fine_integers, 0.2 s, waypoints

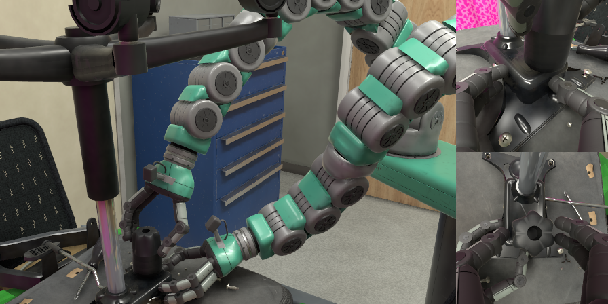R 818 -66 838, 48 19 -86, 56 -82 14, 56, tips 0 -37 146, 12 36 147, -12 37 147. L 793 -45 763, 95 -14 -29, -14 -99 0, 53, tips 0 29 145, 12 -37 146, -12 -45 146. Camera 1036 697 1281, -42 -85 -33, -90 44 1
81771,-6586,83778,-28523,-9339,-8316,5608,0,-3706,14554,1151,3572,14668,-1152,3653,14692,79321,-4548,76275,24496,-1728,18165,5279,0,2883,14459,1152,-3686,14636,-1151,-4525,14642

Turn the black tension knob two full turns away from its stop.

81831,-6634,83778,-26262,-13024,-7978,5639,0,-3779,14578,1151,3560,14675,-1151,3642,14699,79394,-4764,76346,24447,-1939,18183,3839,0,2632,14378,1151,-3122,14629,-1152,-3863,14637
